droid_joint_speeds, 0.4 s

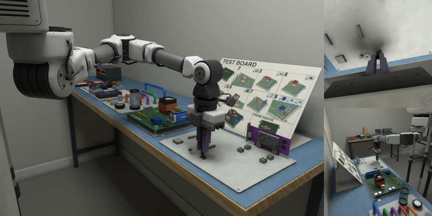R joints -40 98 95 123 86 81 98, 618 -146 37, 0 0 -100, 0 -100 0, 11. Torso joints 648. Base. Camera 147 -606 353, 55 79 -29, 82 -57 1

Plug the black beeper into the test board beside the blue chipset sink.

[-0.57, 0.07, -0.12, 0.19, -0.10, 0.04, 0.38, 1.00, 0.000, 0.000, 0.000, 0.000]
